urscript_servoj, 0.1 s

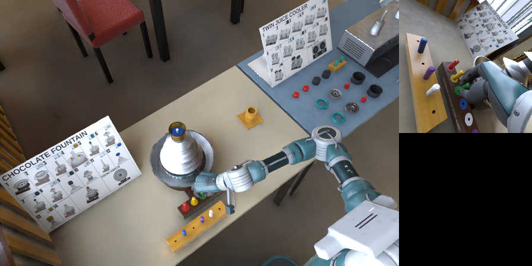R joints 68 32 -86 112 38 -56 45, 505 80 84, 12 7 -99, 71 69 14, 5, tips 15 35 124, 23 53 125, 7 56 125, -10 43 56, -22 42 51. Torso joints 605. Base. Camera 161 302 1222, 43 -28 -86, -59 -81 -3
servoj([1.1806, 0.5528, -1.5032, 1.9512, 0.6597, -0.9693, 0.7788])
rq_move(241)
set_thumb([0.015, 0.035, 0.124])
set_index([0.023, 0.053, 0.125])
set_middle([0.007, 0.056, 0.125])
set_ring([-0.010, 0.043, 0.056])
set_little([-0.022, 0.042, 0.051])
set_torso([0.605])
set_base([0.000, 0.000, 0.0000])

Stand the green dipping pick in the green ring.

servoj([1.1708, 0.5524, -1.5061, 1.9454, 0.6489, -0.9617, 0.7787])
rq_move(255)
set_thumb([0.014, 0.045, 0.121])
set_index([0.023, 0.052, 0.124])
set_middle([0.006, 0.049, 0.122])
set_ring([-0.011, 0.043, 0.056])
set_little([-0.022, 0.041, 0.052])
